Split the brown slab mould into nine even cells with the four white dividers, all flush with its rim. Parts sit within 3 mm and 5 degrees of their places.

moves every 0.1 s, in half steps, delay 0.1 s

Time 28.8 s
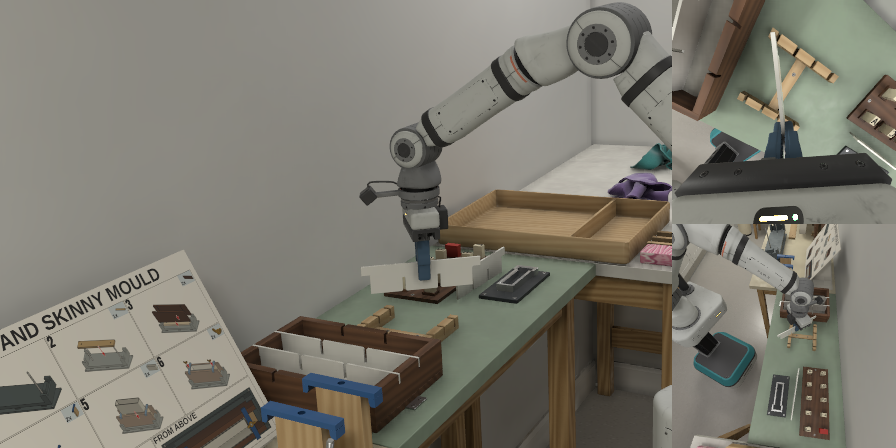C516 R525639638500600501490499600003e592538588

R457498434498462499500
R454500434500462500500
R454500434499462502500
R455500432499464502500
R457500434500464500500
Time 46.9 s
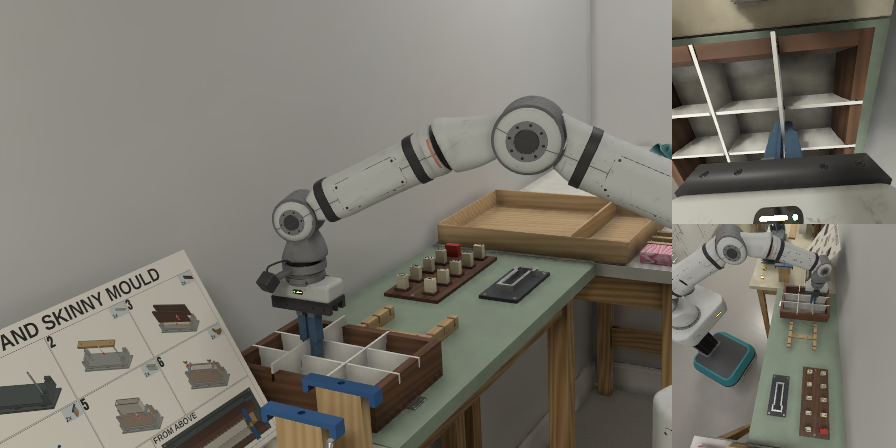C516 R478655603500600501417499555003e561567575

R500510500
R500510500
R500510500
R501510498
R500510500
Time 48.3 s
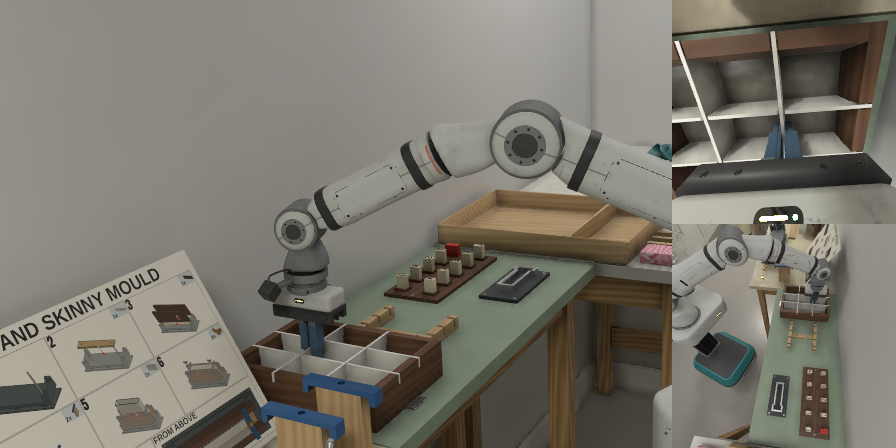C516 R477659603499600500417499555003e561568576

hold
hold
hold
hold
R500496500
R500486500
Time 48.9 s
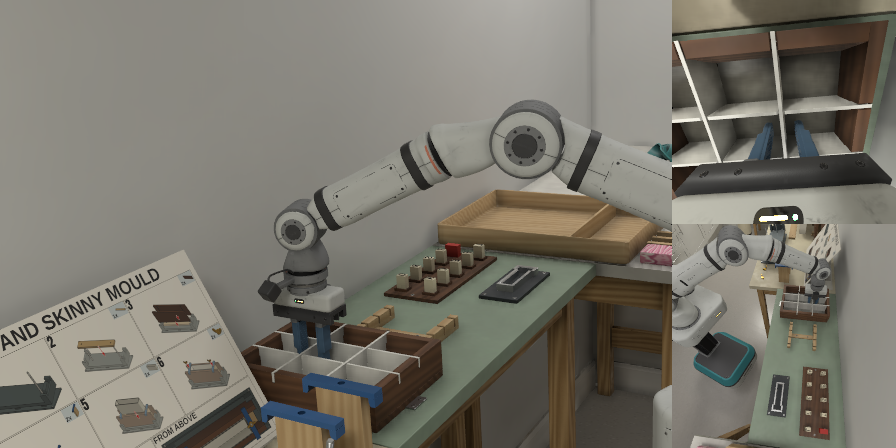C516 R477659603499600500417499555030e561568576

R503466500
R503438500
R509416502
R525406503
R542406504
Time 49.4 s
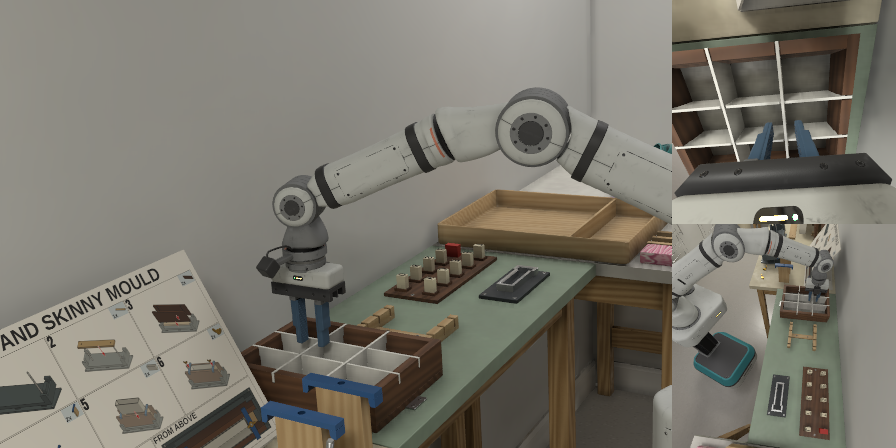C516 R478647603499600500417499555030e564563575

R554414505
R554434505
R539462504
R523482502
R509494502501500498500
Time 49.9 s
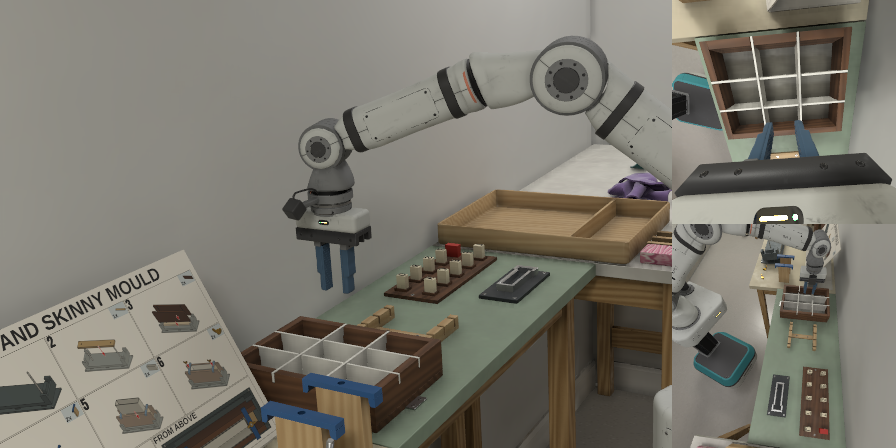C516 R490628604499600501417499555030e576546574

R503498500
hold
hold
hold
hold
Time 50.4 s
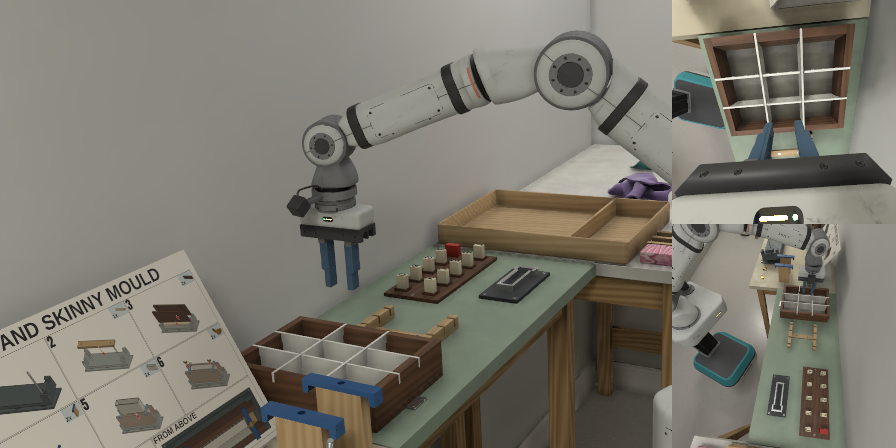C516 R491627604499600501417499555030e576545573

hold
hold
hold
hold
hold
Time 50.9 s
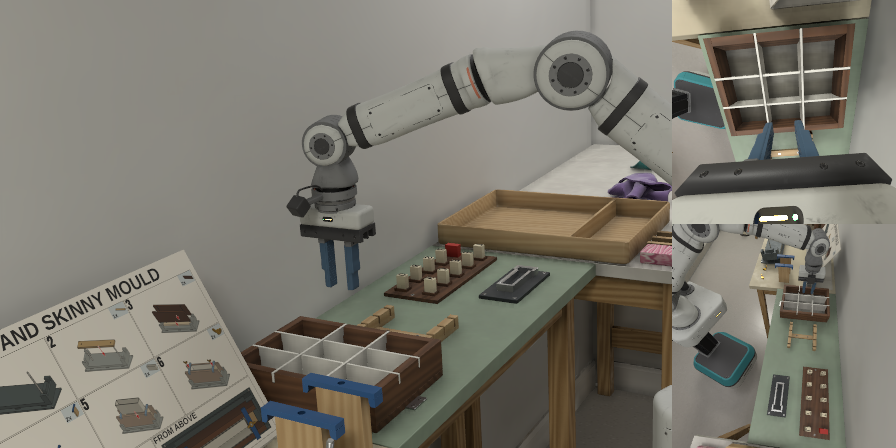C516 R491627604499600501417499555030e576545573

hold
hold
hold
hold
hold
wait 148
done
